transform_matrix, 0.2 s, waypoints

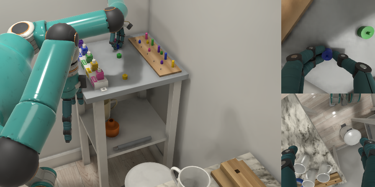R 331 -184 241, 0 0 -100, 0 100 0, 126, tips 0 -75 146, 12 74 147, -12 74 147. L 397 609 17, 1 -1 -100, -43 -90 1, 14, tips 0 16 145, 12 -15 146, -12 -15 146. Base. Camera 504 -875 847, 1 80 -60, 100 0 2
right matrix: -1.000 -0.001 0.001 0.331 -0.001 1.000 0.000 -0.184 -0.001 0.000 -1.000 0.241; gripper: 0.126; thumb: 0.000 -0.075 0.146; index: 0.012 0.074 0.147; middle: -0.012 0.074 0.147
left matrix: 0.904 -0.428 0.007 0.397 -0.428 -0.904 -0.011 0.609 0.011 0.006 -1.000 0.017; gripper: 0.014; thumb: 0.000 0.016 0.145; index: 0.012 -0.015 0.146; middle: -0.012 -0.015 0.146
base: 0.000 0.000 0.000

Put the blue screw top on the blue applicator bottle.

left matrix: 0.904 -0.428 0.008 0.397 -0.427 -0.904 -0.011 0.609 0.011 0.006 -1.000 0.021; gripper: 0.001; thumb: 0.000 0.008 0.142; index: 0.012 -0.009 0.145; middle: -0.012 -0.010 0.144
